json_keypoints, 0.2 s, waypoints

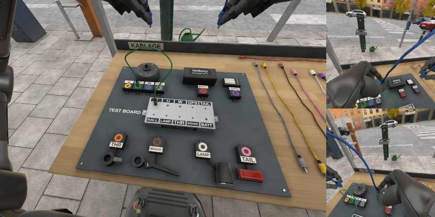R 501 -90 302, 4 67 -74, 100 -6 0, 1, tips 14 36 124, 16 59 126, 7 45 64, -10 43 57, -22 42 51. L 500 90 301, 5 -66 -75, -100 -7 0, 1, tips 13 -36 125, 16 -59 126, 7 -45 63, -10 -43 56, -22 -42 51. Base. Camera 157 4 417, 56 9 -82, 12 -99 -3
{"right": {"points": [496.0, -170.5, 390.5, 490.5, -89.1, 301.8, 511.4, -90.4, 301.8], "thumb": [13.7, 36.1, 124.3], "index": [16.3, 58.7, 126.4], "middle": [6.7, 45.2, 63.6], "ring": [-10.3, 43.3, 56.7], "little": [-22.3, 42.1, 51.2]}, "left": {"points": [494.6, 169.3, 390.9, 489.8, 89.3, 301.1, 510.5, 90.8, 301.0], "thumb": [13.4, -36.3, 124.6], "index": [15.6, -59.1, 125.9], "middle": [6.8, -45.1, 63.3], "ring": [-10.4, -42.7, 56.0], "little": [-21.8, -42.1, 50.8]}, "base": [0.0, 0.0, 0.000]}

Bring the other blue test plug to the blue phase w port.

{"right": {"points": [488.4, -163.9, 394.7, 484.1, -83.1, 305.5, 504.1, -84.4, 305.7], "thumb": [14.8, 45.5, 121.4], "index": [17.6, 49.1, 123.4], "middle": [6.7, 45.2, 62.9], "ring": [-10.4, 43.3, 56.8], "little": [-21.9, 42.1, 51.2]}, "left": {"points": [486.5, 176.3, 392.8, 483.1, 95.4, 303.6, 503.1, 96.9, 303.8], "thumb": [14.7, -45.9, 121.6], "index": [17.2, -49.5, 123.0], "middle": [6.8, -45.1, 63.4], "ring": [-10.7, -43.0, 56.4], "little": [-22.0, -42.3, 51.0]}, "base": [-33.2, 28.8, 0.002]}
